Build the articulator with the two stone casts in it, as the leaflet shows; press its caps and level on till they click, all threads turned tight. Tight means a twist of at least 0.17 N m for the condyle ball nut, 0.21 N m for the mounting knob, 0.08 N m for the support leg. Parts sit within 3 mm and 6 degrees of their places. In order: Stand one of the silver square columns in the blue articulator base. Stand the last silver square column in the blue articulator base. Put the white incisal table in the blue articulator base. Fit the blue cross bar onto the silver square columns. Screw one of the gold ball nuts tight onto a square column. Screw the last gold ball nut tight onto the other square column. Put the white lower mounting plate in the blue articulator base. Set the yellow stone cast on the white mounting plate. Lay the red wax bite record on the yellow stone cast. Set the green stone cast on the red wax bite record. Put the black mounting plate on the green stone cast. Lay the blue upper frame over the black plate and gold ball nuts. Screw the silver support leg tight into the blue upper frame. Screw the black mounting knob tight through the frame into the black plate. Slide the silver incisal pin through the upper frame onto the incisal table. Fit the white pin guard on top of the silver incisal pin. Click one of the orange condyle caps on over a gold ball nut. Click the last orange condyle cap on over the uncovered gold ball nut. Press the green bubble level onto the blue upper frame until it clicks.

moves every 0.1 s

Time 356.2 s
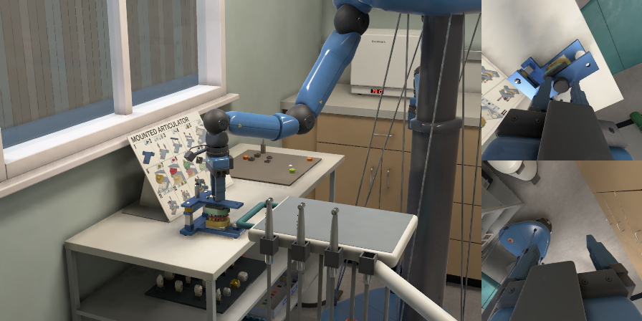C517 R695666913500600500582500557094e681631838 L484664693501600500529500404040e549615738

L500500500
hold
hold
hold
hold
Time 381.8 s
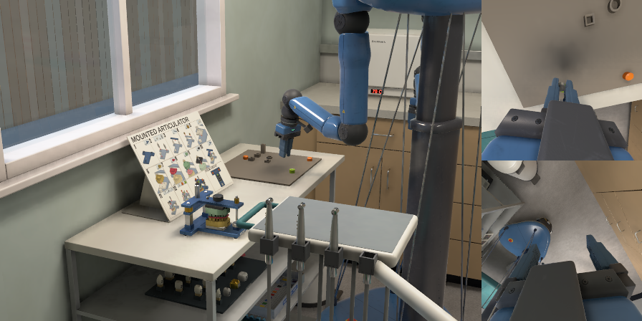C517 R695666913500600500582500557094e681631838 L541673831489598514573499568014e597631762

L471493455499485500500
L471495455499485501500
L471495455499485501500
L472495454500485500500
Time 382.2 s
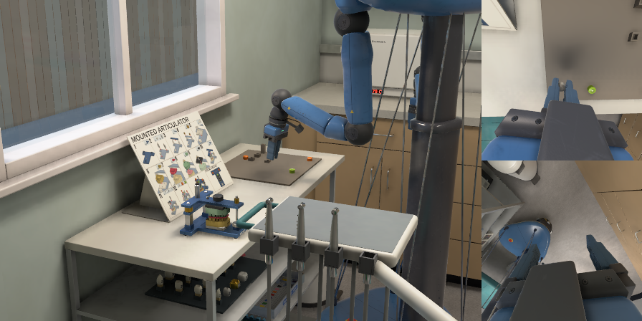C517 R695666913500600500582500557094e681631838 L528670811486598511556499583014e601631762

L472495454499485500500
L472494453499484500500
L473494453499484500500
L475494452499484500500
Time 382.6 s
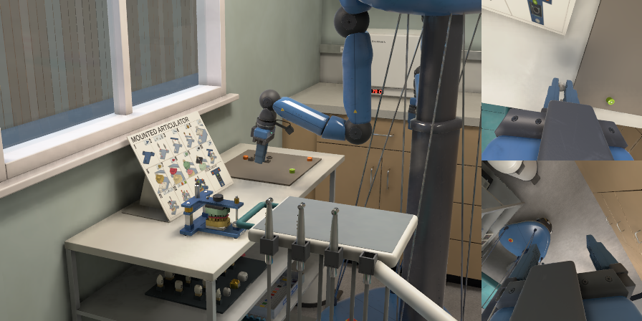C517 R695666913500600500582500557094e681631838 L516667791484599507535499594014e600631766

L477495451499483500500
L479495450499483500500
L481494450499483500500
L482493449499483500500
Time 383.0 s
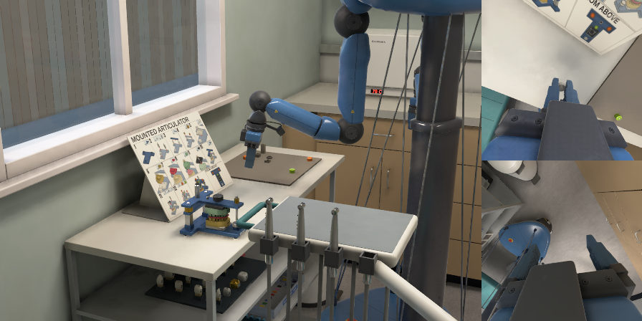C517 R695666913500600500582500557094e681631838 L508665772483599503514499599014e593632768

L484493448499483500500
L486493448499482500500
L488494447499482500500
L490494447499482500500
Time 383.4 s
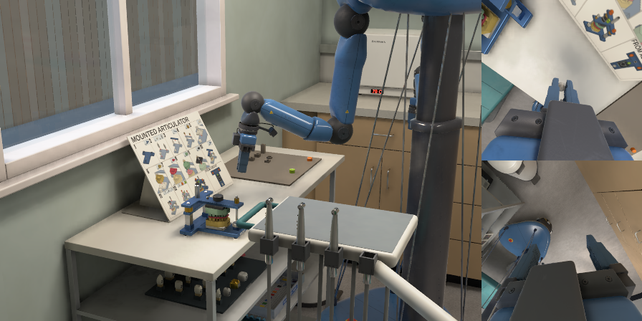C517 R695666913500600500582500557094e681631838 L501661746483599498484499599014e583631766

L492493447499482499500
L493493446499482499500
L495493446499482500500
L497493446499482500500
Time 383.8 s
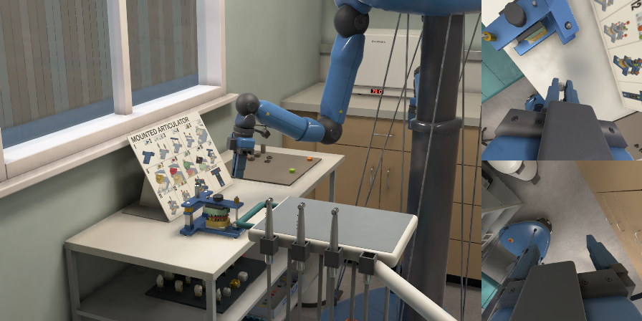C517 R695666913500600500582500557094e681631838 L498658722485599493457500591014e573629759

L498493447499482500500
L499492448500482500500
L500492449500483501500
L500494456499485501500
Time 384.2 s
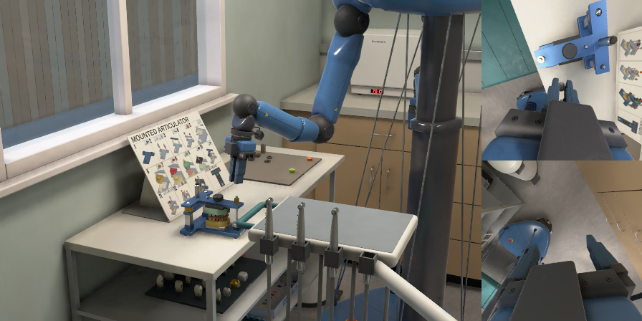C517 R695666913500600500582500557094e681631838 L497655699487599490435499576014e565625749

L500495464499488500500
L500496475499491500500
L500497484499494500500
L500498491499497500500
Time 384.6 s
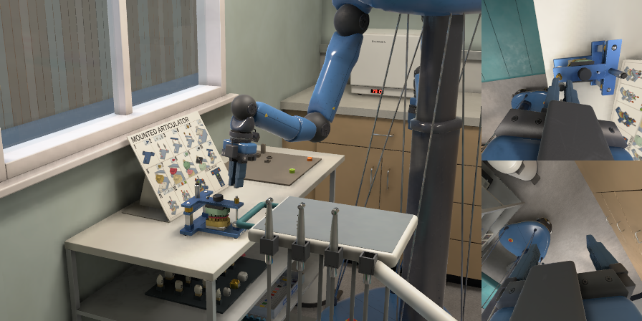C517 R695666913500600500582500557094e681631838 L497653687489599487424500565014e561622743

hold
L500500499
hold
hold
hold
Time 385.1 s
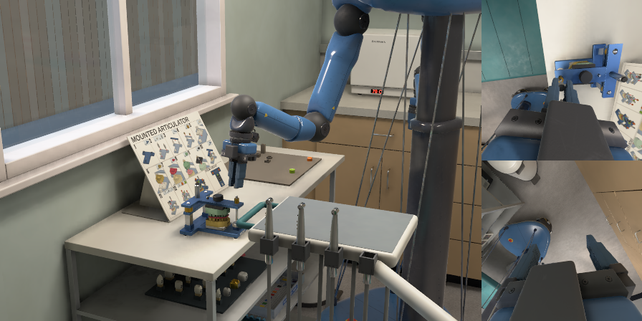C517 R695666913500600500582500557094e681631838 L497653686489598487424500565014e561622742

L501505500
L501511500
L501511499
L500508500
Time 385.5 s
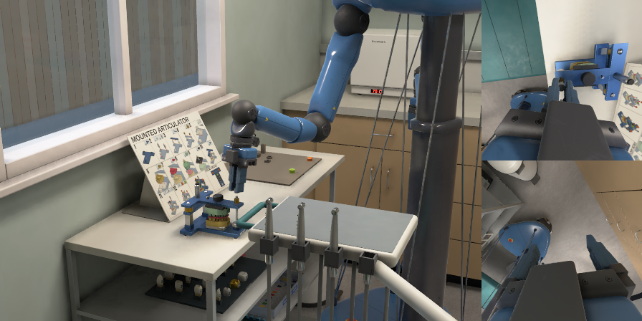C517 R695666913500600500582500557094e681631838 L498657686489599487424500565014e562623743

L500506500
L500505500
L500505500
L500505500
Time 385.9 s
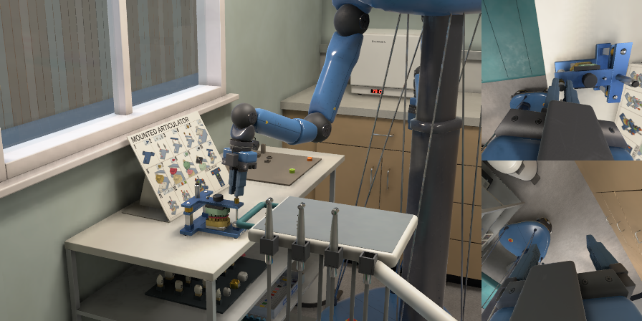C517 R695666913500600500582500557094e681631838 L498659686489599487424500565014e563623743

L500505500
L500505500
L500503500
hold
hold
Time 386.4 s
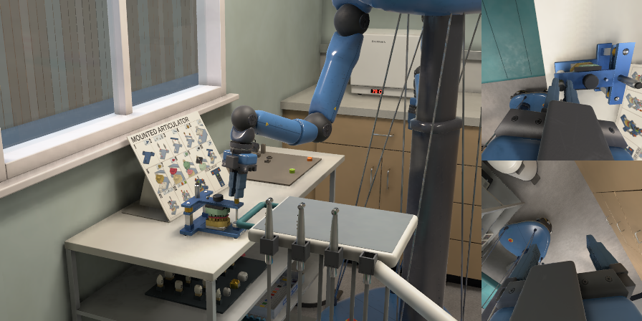C517 R695666913500600500582500557094e681631838 L498661686489598486424500565014e563623744

L500504500
L500506500
L501508500501499500500
L501510500
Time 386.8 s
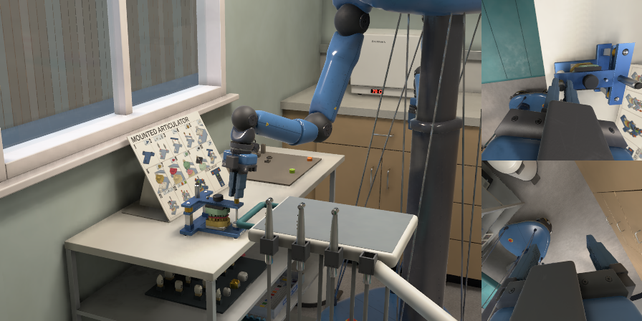C517 R695667913500600500582500557094e681631838 L498661685488598486423500564014e563623744

hold
hold
L500506501
L500503501
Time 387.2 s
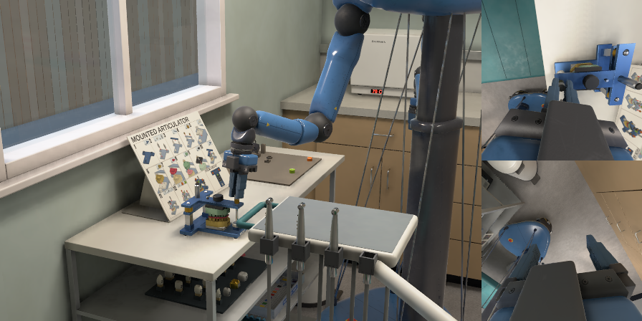C517 R695667913500600500582500557094e681631838 L498662685488598486423500564014e563623744

L500502500
L500501500
hold
hold
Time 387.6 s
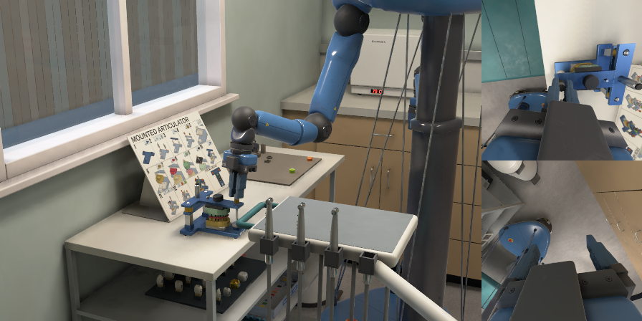C517 R695666913500600500582500557094e681631838 L498661685489598487423500564014e563623743

hold
L500501501500501500512
hold
hold
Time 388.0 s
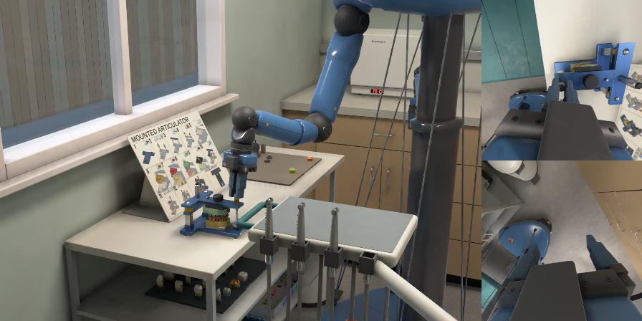C517 R695666913500600500582500557094e681631838 L498661686488598487424500565014e563623744

L500501500
hold
hold
L500495500
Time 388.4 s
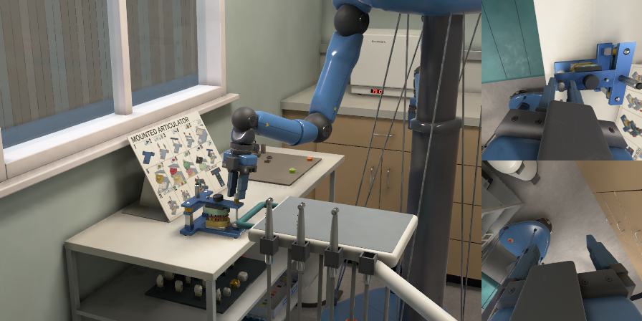C517 R695666913500600500582500557094e681631838 L498662686489599487424500565026e563623744

L500487500
L500477505500501500500
L501469515500503499500
L501473528500506499500
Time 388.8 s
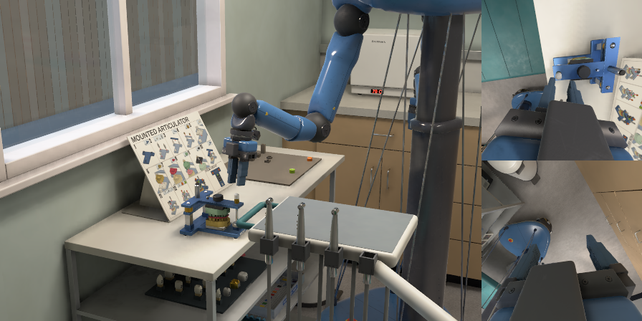C517 R695666913500600500582500557094e681631838 L498652689489598487425500566026e562623744

L501488543501510499500
L502500551501512498509
L502507553500513498500
L502510553500513498500
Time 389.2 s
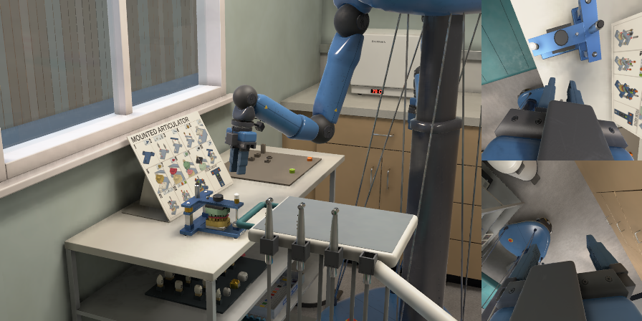C517 R695666913500600500582500557094e681631838 L498651713489599489440502580026e567627753

L502511552501512498500
L503511552501512499500
L503511552501512499500
L502510552501512498500
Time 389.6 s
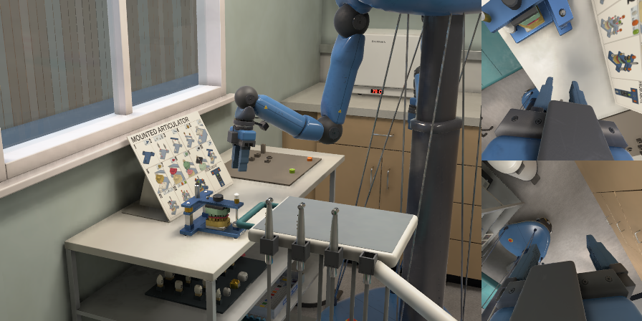C517 R695666913500600500582500557094e681631838 L500656736489599492455503589035e575630762

L501510552500513498500
L502510553500513499500
L502511553501512499500
L502511552501512498500
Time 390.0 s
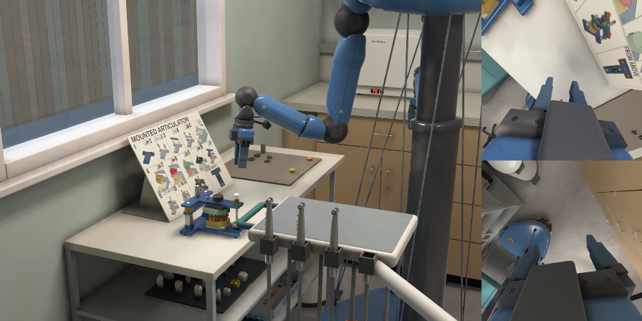C517 R695666913500600500582500557094e681631838 L500660759490599493474504596035e580631767

L502511552501513498500
L502510552501513499500
L502510552501512499500
L502510553501512498500
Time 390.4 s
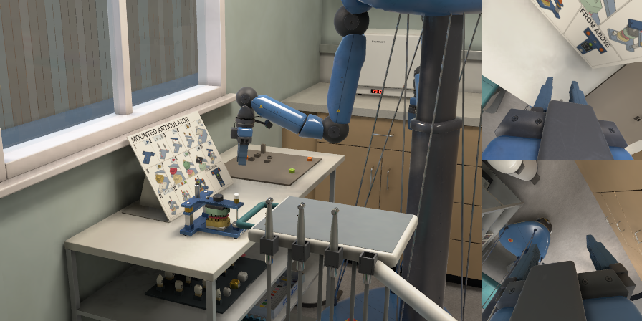C517 R695666913500600500582500557094e681631838 L502665783492600495493504600035e581631770

L502510553501512498500
L501510552501512499500
L501510552501513499500
L502510553501513498500
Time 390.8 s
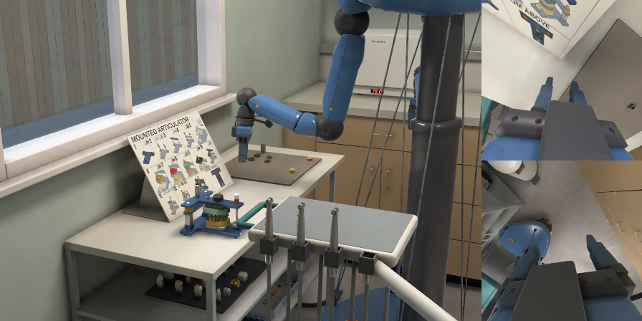C517 R695666913500600500582500557094e681631838 L503669806493600497512504599035e578630774

L502510553501512498500
L501510553501512498500
L501510553501512498500
L502510553501512499500
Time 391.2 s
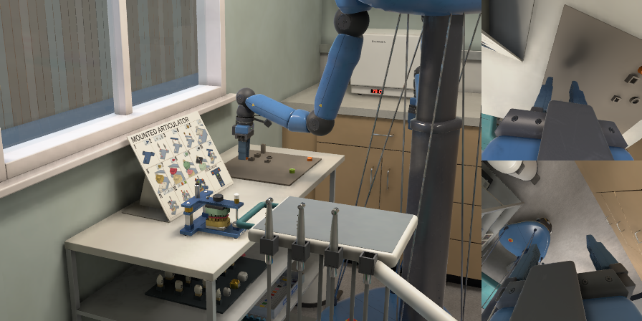C517 R695666913500600500582500557094e681631838 L504674830496600498530503595035e571628783

L502510552501513499500
L502509552501513498500
L501509553501512498500
L501509552501512499500
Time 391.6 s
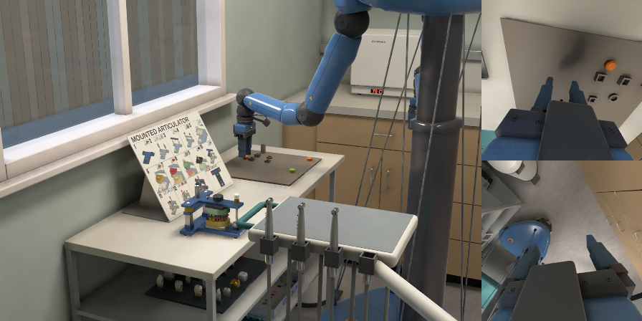C517 R695666913500600500582500557094e681631838 L505678850498600499546502589035e563623795

L502509551501512499500
L502508547501511499500
L501507540501509499500
L500505530501507499500
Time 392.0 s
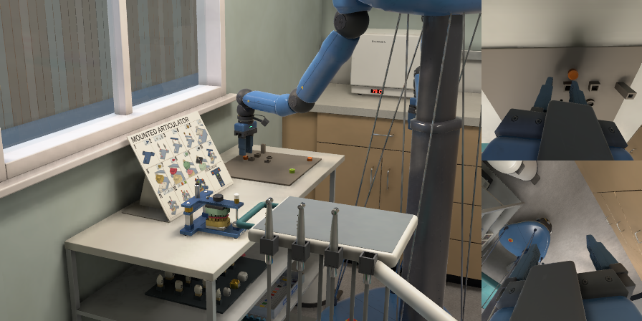C517 R695666913500600500582500557094e681631838 L506682871499600499560501580035e557613810

L500503521501505499500
L500502513501503500500
L500500506
L500499502
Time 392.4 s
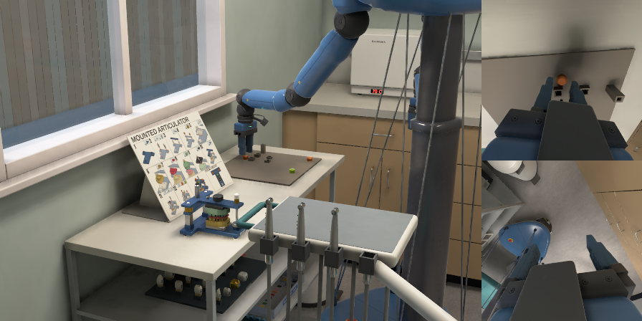C517 R695666913500600500582500557094e681631838 L506683877500600500564500576035e554609815

hold
hold
L499507500500501499500
L499513500
L499513500500500500500
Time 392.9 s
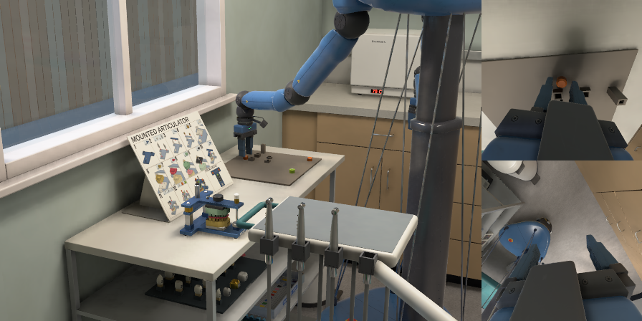C517 R695666913500600500582500557094e681631838 L506686877501600500565500576035e553607817

L499510500
hold
L501501500
L501500500500500500465
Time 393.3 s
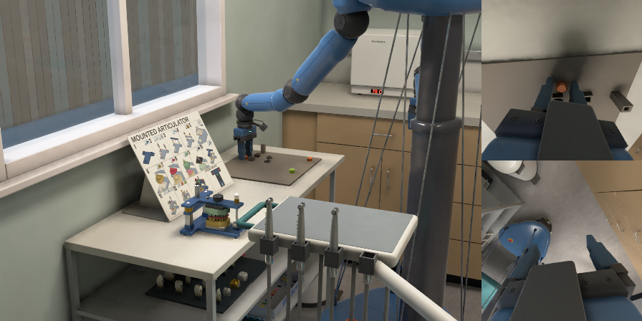C517 R695666913500600500582500557094e681631838 L505689877500600500565500576035e553606817

hold
hold
hold
hold
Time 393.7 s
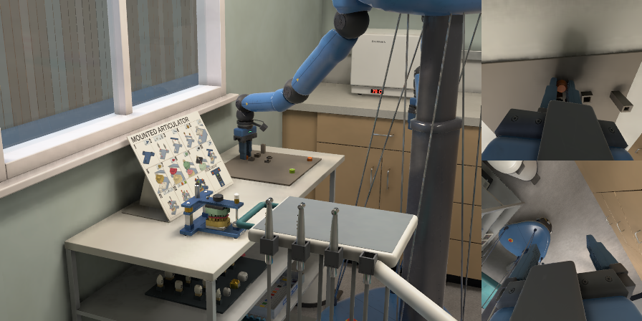C517 R695666913500600500582500557094e681631838 L506689877500600500565500576021e553606818

hold
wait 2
L500491500
L499482498
L497472489500498500500
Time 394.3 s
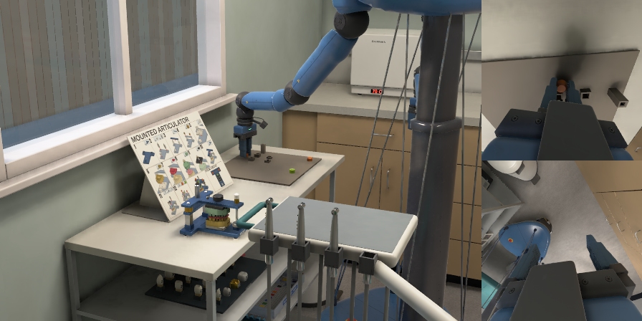C517 R695666913500600500582500557094e681631838 L505685877500600500565500576021e554608816

L495466478500496500500
L493472465500493500500
L490481453500490500500
L488488448499490499500
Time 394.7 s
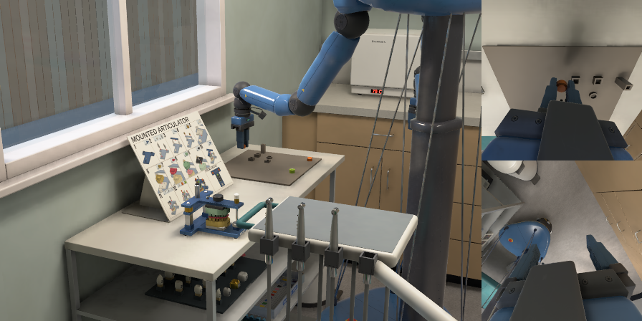C517 R695666913500600500582500557094e681631838 L502673862500600501557499582021e557617804

L488492447499490499500
L488494447499489500500
L488494447499489500500
L488493447499489500500
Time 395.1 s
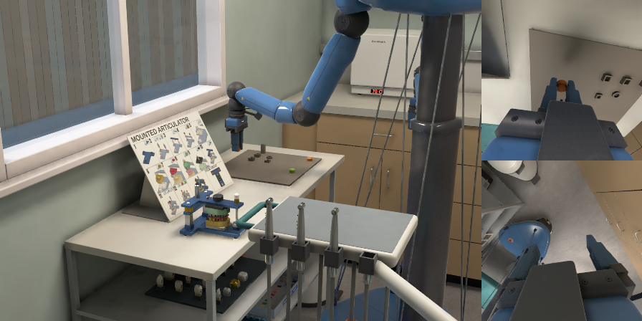C517 R695666913500600500582500557094e681631838 L497669839500600500543499590021e560623792

L487493447500489500500
L487494447500490500500
L488494447499490500500
L488493447499489500500
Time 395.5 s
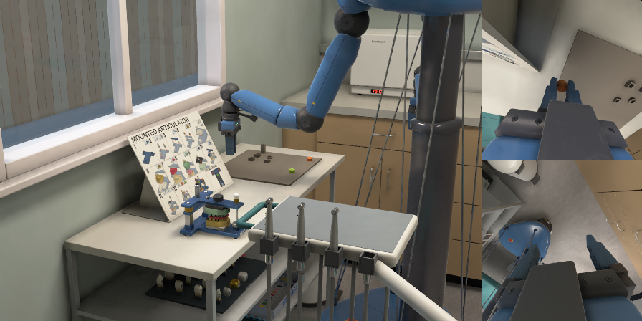C517 R695666913500600500582500557094e681631838 L492667818500600501529499596021e562625782

L488493447499489500500
L488493447499489500500
L488493447499490500500
L488494447499490500500
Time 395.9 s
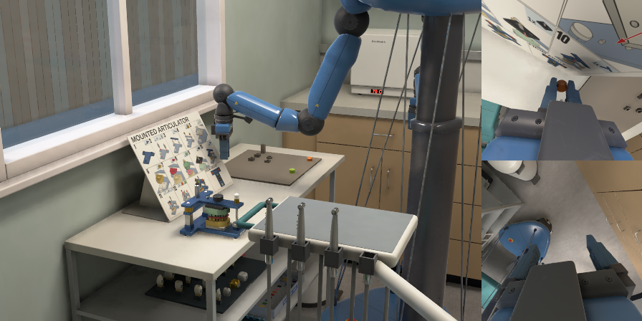C517 R695666913500600500582500557094e681631838 L486663792500600500511500599021e561626775

L487493448500489500500
L487493448500489500500
L488493447499490500500
L488493447499490500500
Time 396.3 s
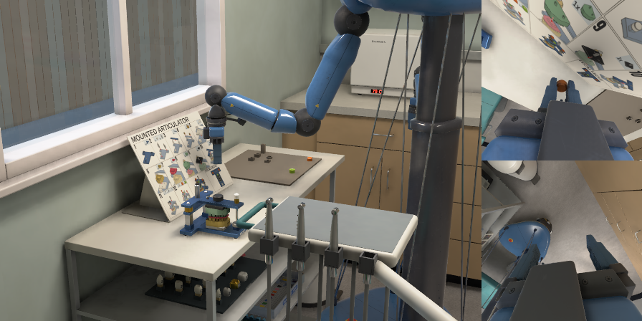C517 R695666913500600500582500557094e681631838 L480660768500600501495499600021e557624768

L488493448499489500500
L488492448499489500500
L488493448499490500500
L488493448500490500500
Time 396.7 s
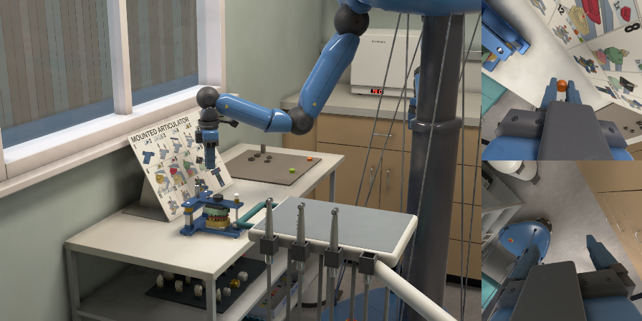C517 R695666913500600500582500557094e681631838 L476658747501600500480500598021e550621760

L488493447500490501500
L488493447499490501500
L488493448499489500500
L488492448499489500500
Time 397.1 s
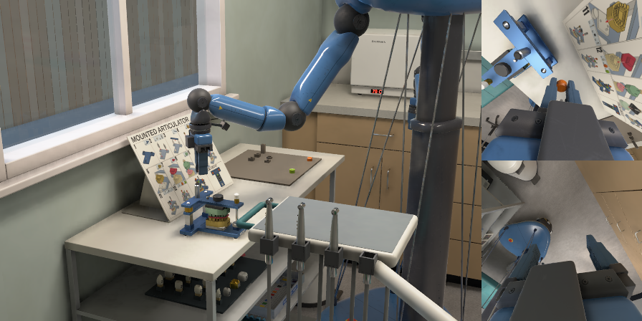C517 R695666913500600500582500557094e681631838 L469654721501600500463500593021e542614749

L488492448500490500500
L488494449500490500500
L488496451499490501500
L490501459499492501500
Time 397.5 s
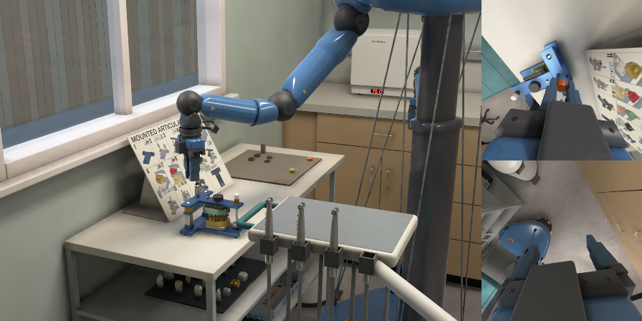C517 R695666913500600500582500557094e681631838 L464652698501600501448500586021e533602736

L493505469499494501500
L496508481499496500500
L498509492500498500500
L499506498
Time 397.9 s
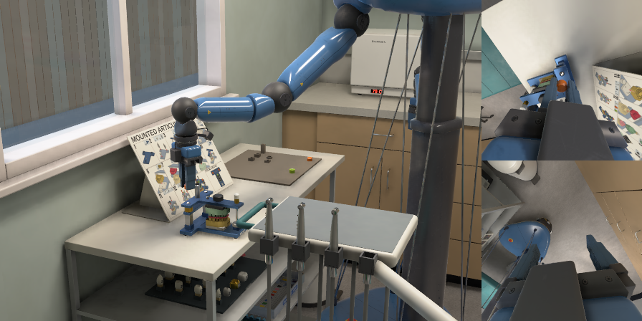C517 R695666913500600500582500557094e681631838 L462655688501600500443500582021e530595730

L499503500
hold
L500500500
hold
hold
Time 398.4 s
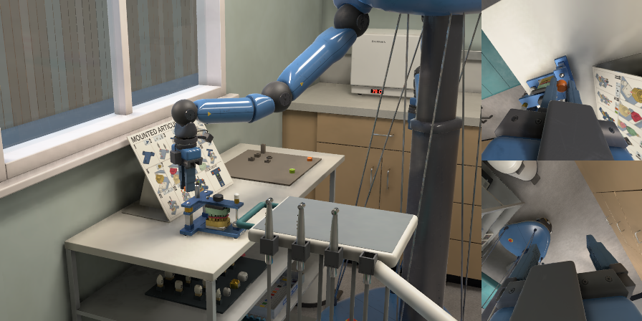C517 R695666913500600500582500557094e681631838 L462656688500600500443500582021e530595730

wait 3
L500500501
hold
hold
L500499500
hold
L500502500
L500507500
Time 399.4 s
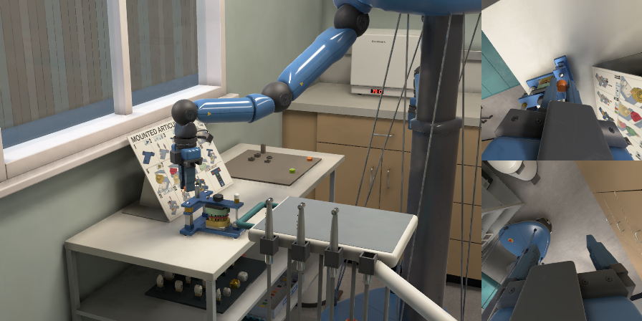C517 R695666913500600500582500557094e681631838 L462656688500600500443500582021e530595730

L500512500
L500515500
L500513500
L500509500
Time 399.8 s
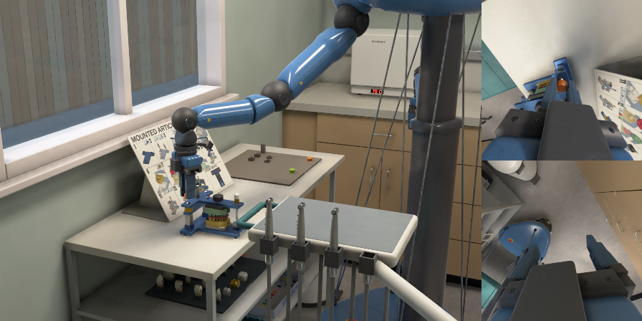C517 R695666913500600500582500557094e681631838 L462662688501600500443500582021e529594730

L500507500
L500506500
L500505500
L500505500
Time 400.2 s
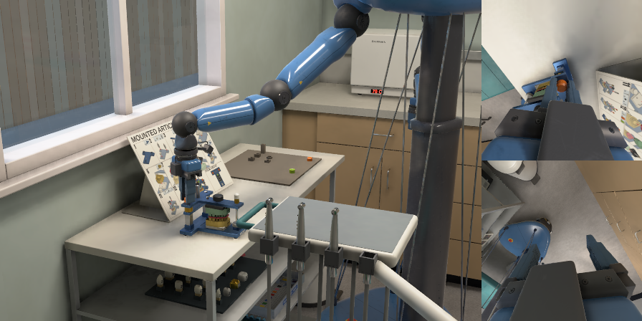C517 R695666913500600500582500557094e681631838 L461665688500600500443500582021e529593729

L501504500
hold
hold
L500504500
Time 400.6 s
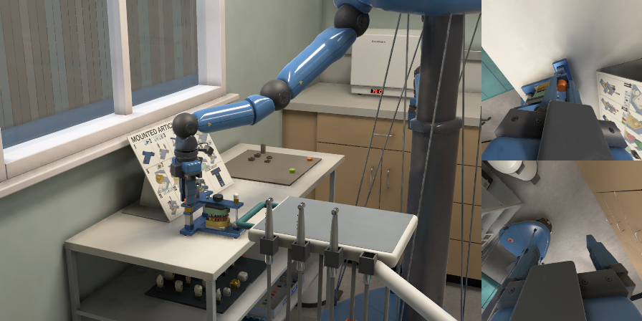C517 R695666913500600500582500557094e681631838 L462666688500600500443500582021e529593729

L500506500
L500508500
L500510500
hold
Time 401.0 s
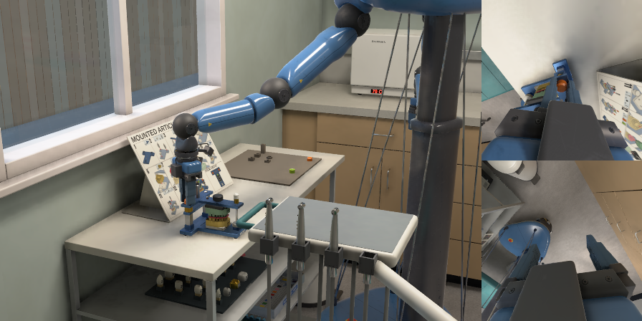C517 R695667914500600500582500557094e682631838 L462666688500600500443500582021e528592729

hold
L500506500
L500503500
L500501500
